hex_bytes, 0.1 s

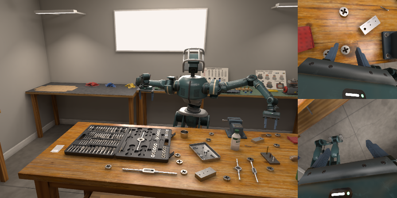R -28 581 1915, 1 100 0, -92 1 39, 110. L 911 683 1481, -22 85 -48, -92 -1 40, 54. Base. Camera 756, 0 29 96, 100 1 0

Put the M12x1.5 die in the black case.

8008008008008008000007F880480E800800800836800800800
